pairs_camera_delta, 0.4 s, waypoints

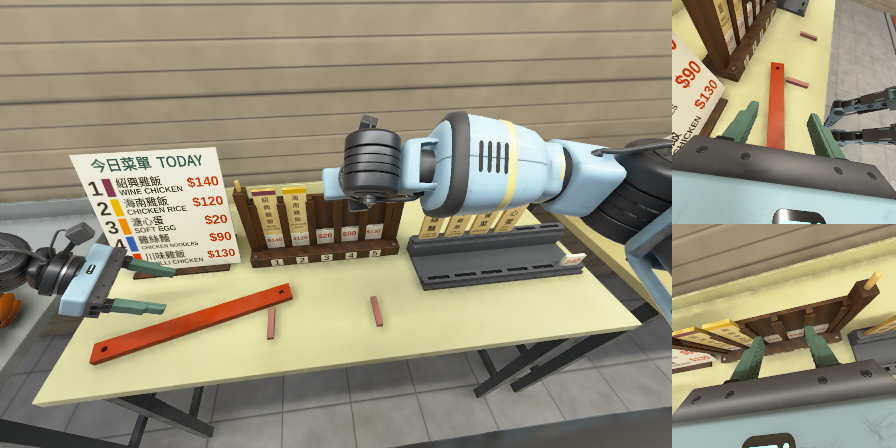R 27 -63 521, -8 3 100, 99 -8 8, 57. L -325 123 481, 77 32 55, 22 68 -70, 69. Base. Head -7 44. Camera 1363, 0 -72 -70

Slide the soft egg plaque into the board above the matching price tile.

R: position x=+150 y=-7 z=+21 rotation rx=-0.1 ry=+0.2 rz=+0.0 | L: position x=+0 y=+0 z=+0 | base forward=+0 left=+0 turn_left=+0.0
